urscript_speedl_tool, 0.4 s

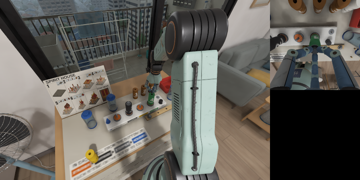R 123 548 547, 0 100 1, 100 0 -7, 13, tips 0 -16 146, 12 7 147, -12 6 146. Base. Camera 749, 0 71 70, 100 0 0

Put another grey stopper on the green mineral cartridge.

speedl(in_tool([-0.001, 0.000, 0.007, 0.00, 0.00, 0.00]), a=5)
rq_move(254)
set_thumb([0.000, 0.000, 0.000])
set_index([0.000, 0.000, 0.000])
set_middle([0.000, 0.000, 0.000])
set_base([0.000, 0.000, 0.000])
